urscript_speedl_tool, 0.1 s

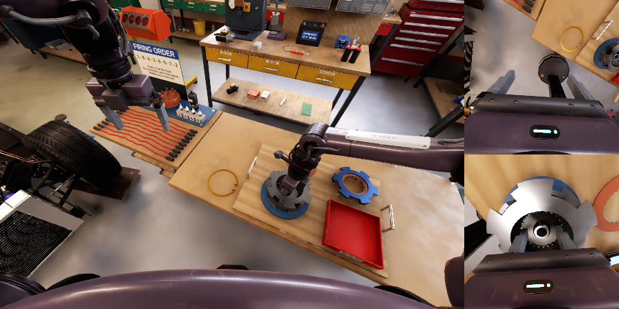R 222 618 313, -1 100 0, 68 1 74, 58. L -228 291 326, 0 100 0, 100 0 -3, 110. Base. Camera 696, 0 78 62, 100 0 0

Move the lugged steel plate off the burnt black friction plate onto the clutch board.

speedl(in_tool([0.001, 0.000, -0.031, 0.00, 0.00, 0.00]), a=5) # right
rq_move(128) # right
speedl(in_tool([0.000, 0.000, 0.000, 0.00, 0.00, 0.00]), a=5) # left
rq_move(0) # left
set_base([0.000, 0.000, 0.00])
